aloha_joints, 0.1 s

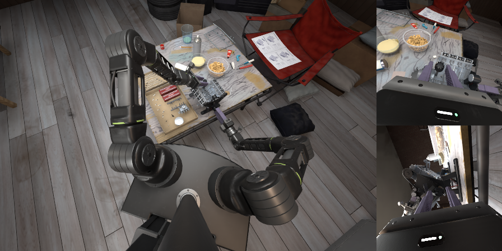R joints 44 97 11 85 92 66 72, 525 -41 78, 71 71 0, 0 0 -100, 41. L joints 10 54 -2 100 109 25 17, 648 95 194, 57 -53 -63, -68 -74 1, 38. Torso joints 422. Camera 28 16 955, 36 11 -93, 28 -96 0
[0.171, 0.950, -0.031, 1.753, 1.898, 0.443, 0.301, 0.34, 0.774, 1.697, 0.189, 1.488, 1.610, 1.143, 1.265, 0.38, 0.422]

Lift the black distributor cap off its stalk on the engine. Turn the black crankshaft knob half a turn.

[0.160, 0.991, -0.028, 1.709, 1.914, 0.431, 0.296, 0.35, 0.755, 1.710, 0.208, 1.469, 1.626, 1.123, 1.266, 0.37, 0.422]
